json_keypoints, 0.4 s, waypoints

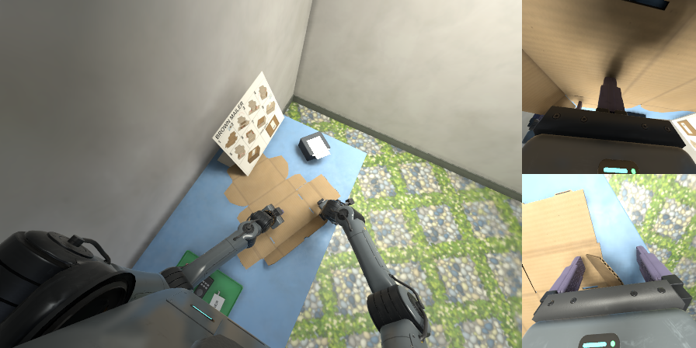R 521 -163 821, 25 -12 -96, -43 -90 0, 94. L 406 33 820, 50 -23 -83, 43 90 0, 0. Base. Camera 209 28 1773, 32 18 -93, 49 -87 0
{"right": {"points": [490.9, -148.9, 936.4, 545.3, -111.5, 821.2, 496.8, -214.3, 821.0]}, "left": {"points": [345.7, 60.6, 920.3, 410.1, 41.6, 820.3, 401.5, 23.5, 820.2]}, "base": [0.0, 0.0, 0.000]}

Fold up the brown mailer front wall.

{"right": {"points": [485.9, -157.6, 935.5, 540.1, -120.2, 820.2, 491.6, -223.0, 820.0]}, "left": {"points": [340.5, 61.6, 906.2, 402.4, 43.6, 804.4, 393.7, 25.4, 804.4]}}
